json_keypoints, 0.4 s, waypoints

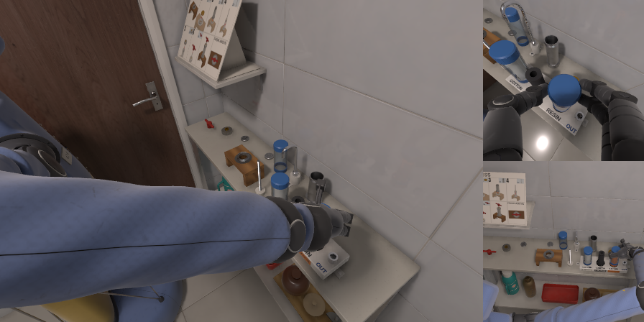R 603 -721 173, 63 27 -73, 40 -92 1, 50, tips 0 -36 176, 15 36 178, -15 36 178. Base. Camera 227 -919 716, 45 62 -65, 76 -65 -9
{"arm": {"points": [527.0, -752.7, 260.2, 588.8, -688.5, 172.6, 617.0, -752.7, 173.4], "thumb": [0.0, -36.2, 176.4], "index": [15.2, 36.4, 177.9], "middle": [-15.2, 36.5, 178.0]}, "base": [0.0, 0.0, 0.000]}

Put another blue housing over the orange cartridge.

{"arm": {"points": [527.0, -751.7, 252.7, 592.2, -694.8, 165.1, 613.8, -745.4, 165.7], "thumb": [0.0, -21.5, 173.0], "index": [15.2, 25.4, 175.4], "middle": [-15.2, 24.4, 175.7]}, "base": [0.1, 0.0, 0.000]}
